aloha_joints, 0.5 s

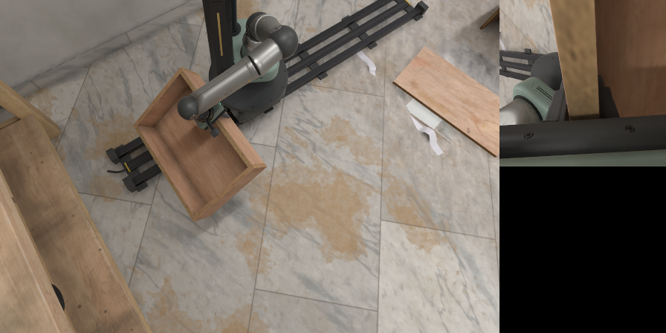R joints 79 48 -70 94 -136 -103 -96, -150 -397 528, 46 24 -85, -75 -40 -52, 23. Torso joints 11. Base. Camera -139 -959 1586, 6 32 -95, 99 -12 3
[1.373, 0.843, -1.219, 1.642, -2.367, -1.805, -1.672, 0.21, 0.011, 0.000, 0.000, 0.000]

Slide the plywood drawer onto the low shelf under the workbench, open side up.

[1.324, 0.820, -1.261, 1.669, -2.370, -1.740, -1.667, 0.00, 0.012, -0.143, -0.075, -0.004]
